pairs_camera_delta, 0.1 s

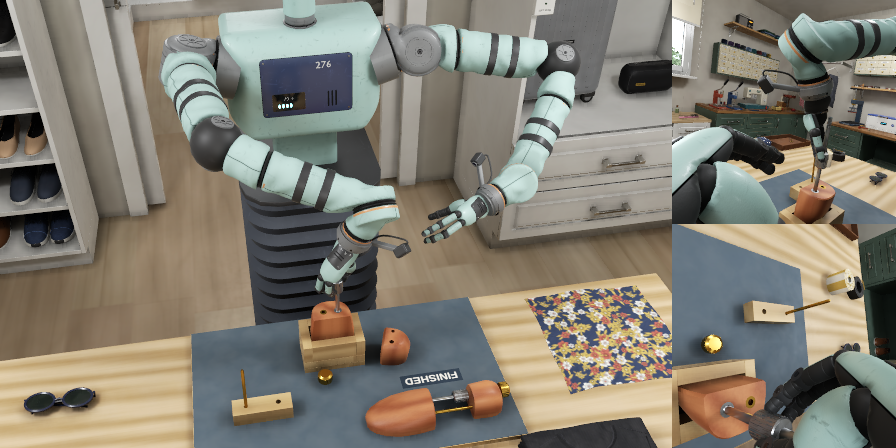R 2 111 1384, 2 41 91, -76 60 -26, 17, tips 12 24 104, 21 54 105, 6 53 105. L 186 3 1466, -87 35 35, 22 -37 90, 81, tips 13 10 103, 18 -89 104, 3 -89 105. Base. Camera 1153, -1 -78 -62

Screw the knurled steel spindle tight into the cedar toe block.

R: position x=+0 y=-1 z=+0 rotation rx=+0.2 ry=-0.1 rz=-0.3 grip=-15 thumb thumb_x=+3 thumb_y=+19 thumb_z=-7 index index_x=-2 index_y=-11 index_z=-3 middle middle_x=+0 middle_y=-8 middle_z=-3 | L: position x=+0 y=+0 z=+0 | base forward=+0 left=+0 turn_left=+0.0
